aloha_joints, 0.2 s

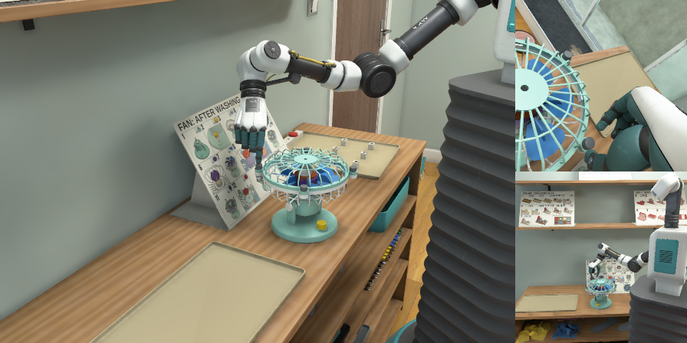R joints 41 18 68 47 -92 -59, 579 -286 194, 0 0 -100, 52 85 0, 16, tips 15 25 124, 15 69 126, 6 44 74, -10 40 66, -22 40 59. Torso joints 455. Base. Camera 1081 652 627, -43 -81 -41, -88 48 -2
[0.711, 0.313, 1.188, 0.825, -1.602, -1.032, 0.17, 0.015, 0.025, 0.124, 0.015, 0.069, 0.126, 0.006, 0.044, 0.074, -0.010, 0.040, 0.066, -0.022, 0.040, 0.059, 0.455, 0.000, 0.000, 0.000]

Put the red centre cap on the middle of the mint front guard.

[0.693, 0.325, 1.219, 0.831, -1.598, -1.000, 0.21, 0.015, 0.020, 0.124, 0.015, 0.074, 0.125, 0.006, 0.044, 0.074, -0.010, 0.040, 0.066, -0.022, 0.040, 0.060, 0.455, 0.000, 0.000, 0.000]
